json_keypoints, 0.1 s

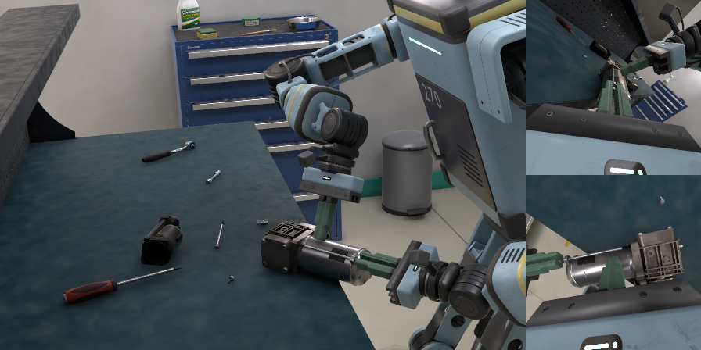R 373 83 86, 32 30 -90, 71 -70 2, 0. L 314 183 68, 70 -71 1, -64 -62 45, 7. Base. Camera 655 1385 697, -13 -93 -34, -99 15 -5
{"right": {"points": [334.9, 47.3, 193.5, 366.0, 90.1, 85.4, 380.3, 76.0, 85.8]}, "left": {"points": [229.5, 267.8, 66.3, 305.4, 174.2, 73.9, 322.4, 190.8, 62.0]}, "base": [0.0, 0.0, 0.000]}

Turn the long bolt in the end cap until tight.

{"right": {"points": [336.0, 48.1, 184.1, 366.2, 90.1, 75.4, 380.5, 76.1, 75.8]}, "left": {"points": [229.3, 268.9, 65.8, 299.8, 170.1, 75.9, 327.4, 196.9, 60.0]}, "base": [0.0, -0.1, 0.000]}
